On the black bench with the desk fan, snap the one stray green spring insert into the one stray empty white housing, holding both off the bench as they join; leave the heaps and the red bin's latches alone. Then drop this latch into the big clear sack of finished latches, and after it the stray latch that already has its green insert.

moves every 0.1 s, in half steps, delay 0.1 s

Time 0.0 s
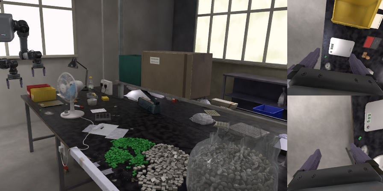C514 R208615757500600500579500561094e119556772 L234598824500600500579500561094e170550886

hold
B502500503
B508501512
B516502523
B524504534
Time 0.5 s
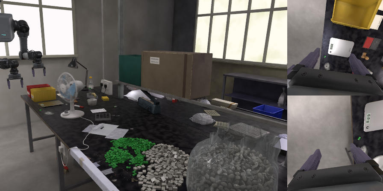C514 R211615757500600500578500563094e121556771 L235598825500600500578500563094e170550885

B531505544
B537506554
B542508562
B546509567
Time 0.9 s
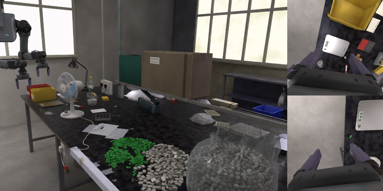C514 R228615758500600500569500572094e138556760 L243598829500600500569500572094e171550880

B549510571
B550510574
B551510576
B551510576
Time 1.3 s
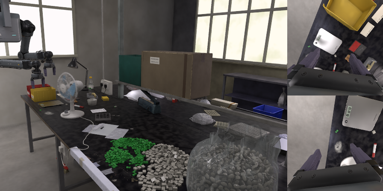C514 R261615768500600500549500587094e169556748 L258598840500600500549500587094e175550873

B550510573
B547509569
B542508563
B537507556
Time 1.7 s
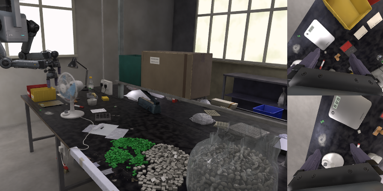C514 R285615781500600500531500595094e203556744 L268598851500600500531500595094e180550866

B532506547
B526504537
B518503527
B510501516
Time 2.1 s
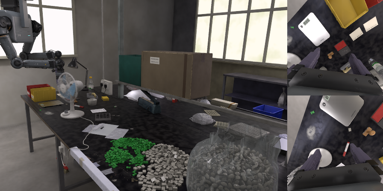C514 R302615796500600500515500599094e225556745 L274598862500600500515500599094e184550862

hold
hold
hold
hold
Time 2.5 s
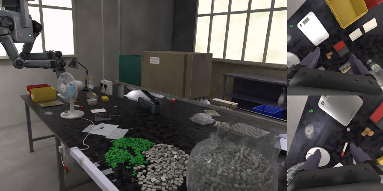C514 R303615797500600500513500599094e229556746 L274598863500600500513500599094e185550862

hold
hold
R481520488498506497460 L512520481503500498460
R460542473494516494460 L526542458506500494460
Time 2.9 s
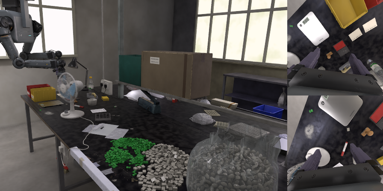C514 R303616797501600500514500599094e229556745 L274599863500600500513500599094e185550862

R441560459491536489460 L532556435508500490460
R434570454491556482500 L541560418511498488500
R427574451495570480500 L544562411510498486460
R423570449498578482460 L543562410510498486460
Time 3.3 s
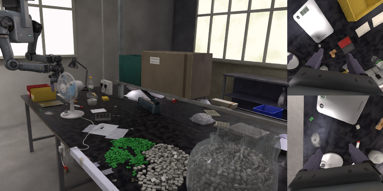C514 R289630788509599492546503589079e221559732 L282611847507599509512491599067e194551875

R419568449504580488460 L544564411509496487469
R419566449510578494470 L546570419507494489500
R414564450515576502500 L547578424501496494500
R415564451519570507500 L546586434496496500500
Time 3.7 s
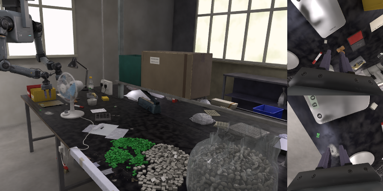C514 R274643778512599489585496552028e208560724 L291625831515598516508483598029e218555881

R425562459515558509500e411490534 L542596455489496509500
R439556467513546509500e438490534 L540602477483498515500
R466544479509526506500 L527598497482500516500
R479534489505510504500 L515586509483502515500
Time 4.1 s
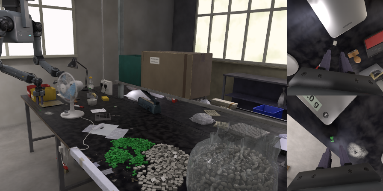C514 R256658768501600499600499505027e188558731 L301649820507599508506492599029e222560857

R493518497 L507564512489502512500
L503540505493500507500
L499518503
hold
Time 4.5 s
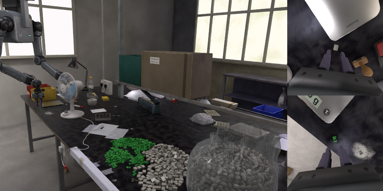C514 R254661767500600500600500503027e186557734 L303661822500600500507500600029e229560847

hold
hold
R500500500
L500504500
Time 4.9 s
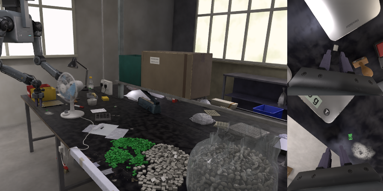C514 R254661767500600500600500503027e186557733 L303661822500600500507500600029e229560847

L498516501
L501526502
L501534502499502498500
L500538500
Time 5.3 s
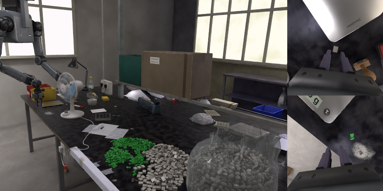C514 R254661767500600500600500503027e186557733 L303665822500600500508500600029e231559846

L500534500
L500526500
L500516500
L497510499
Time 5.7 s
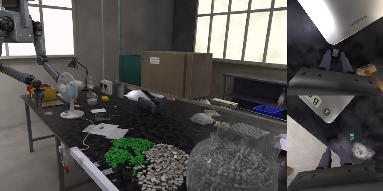C514 R254661767500600500600500503027e186557733 L303672823500600500508500600029e237559845

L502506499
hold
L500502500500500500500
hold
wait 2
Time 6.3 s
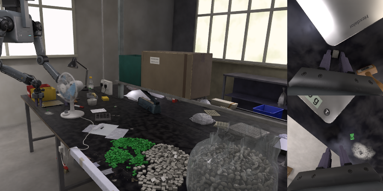C514 R254661767500600500600500503027e186557733 L302673823500600500508500600029e238558844

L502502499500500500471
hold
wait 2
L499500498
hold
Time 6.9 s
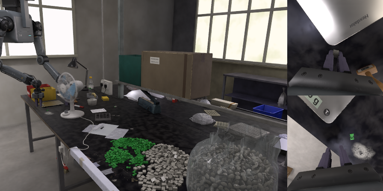C514 R254661767500600500600500503027e186557733 L303673823500600500508500600016e238558844

R503500501 L500496500500502500500
R514502500499500498500 L501472497499506498500
R529502501498500497500 L500442493496516493500
R537496503500498500500 L499418484488538481500
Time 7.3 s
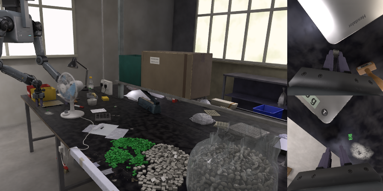C514 R257662767501600500600499503027e187558734 L303669822501600499512501599016e236559845

R542492502 L500404477484558470500
R533496500501500502500 L499394472482572459500
R519504500 L497390469483578454500
R507506500 L490388466485578450500
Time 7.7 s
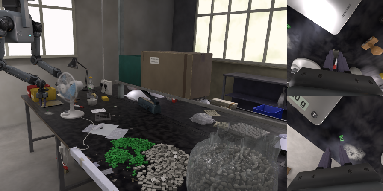C514 R264661767500600500600500504027e193559736 L303647816522596482556503583016e216560856

L487386464488578446500
L484386463488576446500
L480384461488576446500
L476384461488576444500e493470582
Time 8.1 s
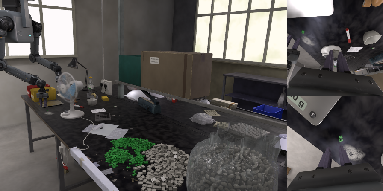C514 R265661767500600500600500504027e195559736 L300621809540580456589478540016e204555874

L471384461486576443500e504470578
L466384460483574442500
L464384461478572443500
L461384461475570440500
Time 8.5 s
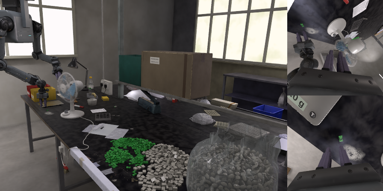C514 R265661767500600500600500504027e195559736 L293596800536557426580441494016e204549891

L461384463470568441500
L457386461467566440500
L455388462462562439500
L456398464461552442500e553502502
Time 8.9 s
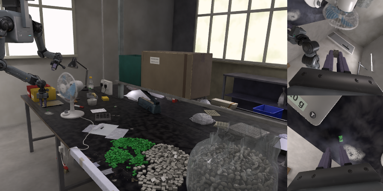C514 R265661767500600500600500504027e195559736 L284571791511525404538409480016e215544902

L460410466464542450500e547508489
L470436467471528464500
L483464473483516480500
L489484483492508491500
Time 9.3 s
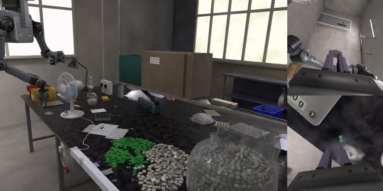C514 R265661767500600500600500504027e195559736 L276554784488502401502400498016e225545901

hold
L500500500
hold
hold
R515500502502498499500
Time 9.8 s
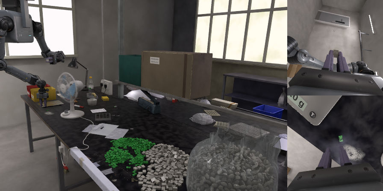C514 R265661767500600500600500504027e195559736 L275552782486500401500400500016e227546899

R532500506504496500500
R534502502
R523504495497498502500
R510502494
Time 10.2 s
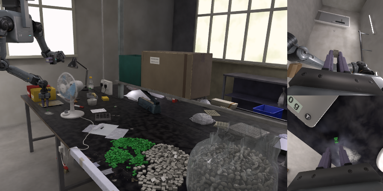C514 R270662768501600502600499506027e199559738 L275552783486500401500400500016e227546899

hold
hold
hold
hold
R500514500
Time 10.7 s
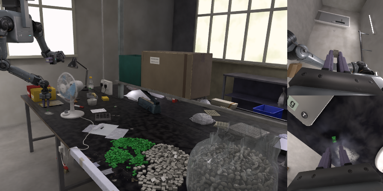C514 R272662767500600500600500506027e201559738 L275552782486500401500400500016e227546899

R500528500500502500500
R501534502
R498536501
R500532500
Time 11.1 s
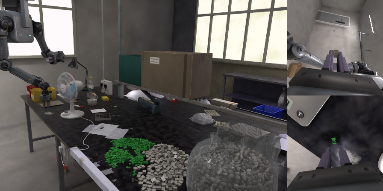C514 R272667767500600500600500505027e204559740 L275552782486500401500400500016e227546899

R500524500
R500516500
R499510498
R500506500
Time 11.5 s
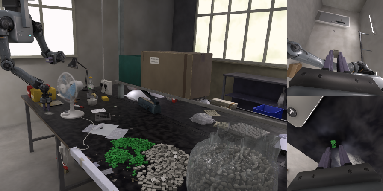C514 R272673767500600500600500505027e208559741 L275552782486500401500400500016e227546899

R500504500
Re503502493
hold
hold
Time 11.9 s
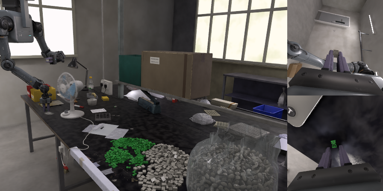C514 R271673767500600500600500505027e208559741 L275553782486500401500400500016e227546899

R500504500500500500500
hold
hold
R500502500
R500500500500500500473
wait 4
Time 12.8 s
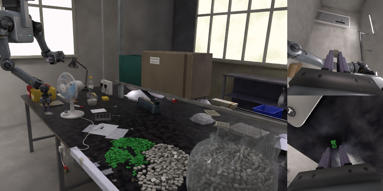C514 R271673767500600500600500505023e208559740 L275552782486500401500400500016e227546899

hold
R500496500
R499470503504492495500
R499442506508482486500
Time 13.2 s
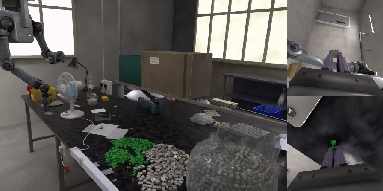C514 R272673767500600500600500505013e208559740 L275552782486500401500400500016e227546899

R503418508516464469500
R515398512526448451500e392484426
R522380512528444443500e406478417
R529370513529446444500e430476421
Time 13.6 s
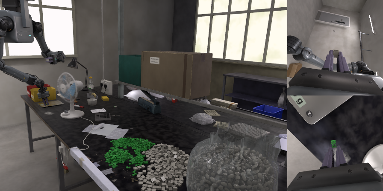C514 R273658769516598511595481525013e189558729 L275552783486500401500400500016e227546900

R533368515529448449500e461478426
R533366515532452454500e488482427
R533366515536454459500e512486429
R533366515538456462500e533492432
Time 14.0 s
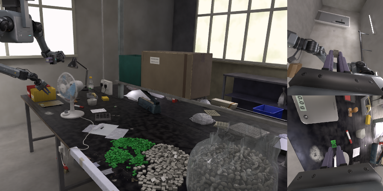C514 R280626772544577547559436550013e179553713 L275552783486500401500400500016e227546900

R533364515540456466500
R528364515544456468500
R529364517548456470500
R529368517550458474500
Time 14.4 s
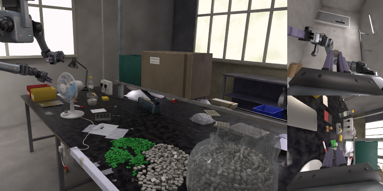C514 R286597775540546580522411540013e188552699 L275552782487500401500400500016e227546899

R528382518548464482500
R523402518543472490500
R515434521533480496500
R509464518521486499500
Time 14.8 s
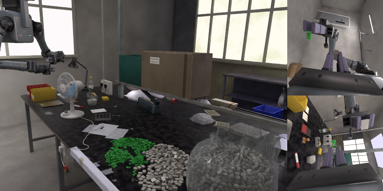C514 R292571779520510597501400510013e206553696 L275552782486500401500400500016e227546899

R505484511511492498500
hold
hold
hold
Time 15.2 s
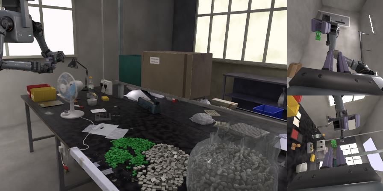C514 R293566782513500599500400500013e213553697 L275552782486500401500400500016e227546899

hold
R497482499
R496462500499500498500
R494452501500500496500
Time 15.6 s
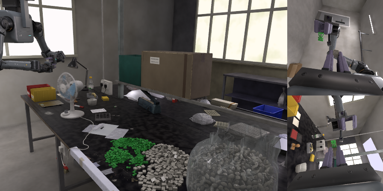C514 R293564782513500599500400500013e212553697 L275552783486500401500400500016e227546899

R493450500500502496500
R488462500
R487476501501500497500
R489486502
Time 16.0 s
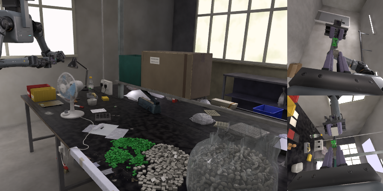C514 R291554782514500599497400501013e209553696 L275552782486500401500400500016e227546900

R492492503
R494498501
R496500500
hold
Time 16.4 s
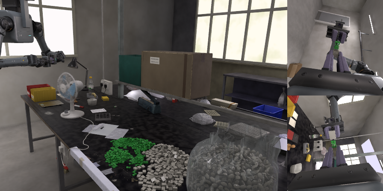C514 R289553782514500599496400501013e207553696 L275552782486500401500400500016e227546899

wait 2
R498500501
R497500502
R494498501
R494498501
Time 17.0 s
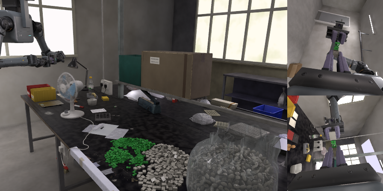C514 R288552783514500599496400501013e207553696 L275552782486500401500400500016e227546899

R494500501
R496500500
R496500500
hold
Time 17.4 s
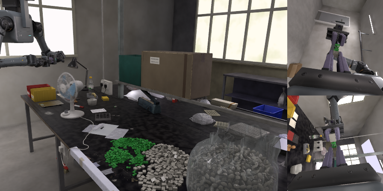C514 R287552783514500599496400501013e206553696 L275552783486500401500400500016e227546900

hold
hold
R491500501
R485500502
R482500502
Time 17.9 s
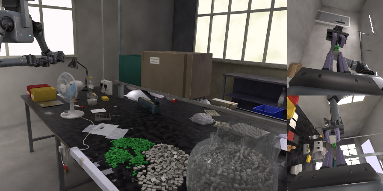C514 R286552783514500599496400501013e204553696 L275552782486500401500400500016e227546899

R484500501
R485500502
R485500502
R483500503
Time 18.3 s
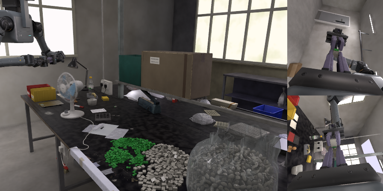C514 R283552783515500599496400501013e201552696 L275552782486500401500400500016e227546900

R482502504
R484500505
R484500505
R484500505
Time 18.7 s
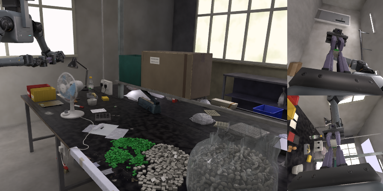C514 R282552783516500599496400501013e199552696 L273552783484500401500400500016e227546900

hold
hold
R493500504
R502500503
R508500502
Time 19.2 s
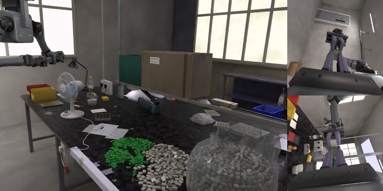C514 R282552783516500599496400501013e199552696 L273552782485500401500400500016e227546900

R510500501
R507500500
R506500499
R506500499
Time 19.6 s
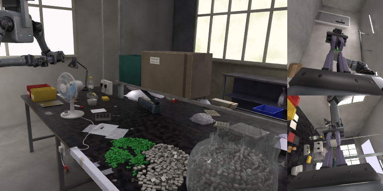C514 R283552783514500599497400500013e202552696 L275552783486500401500400500016e227546900

hold
hold
hold
R502500499
R500500500500502500521
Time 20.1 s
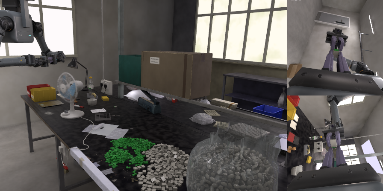C514 R284552783513500599497400500013e203552696 L276552782487500401500400500016e227546899

hold
hold
R502500499
hold
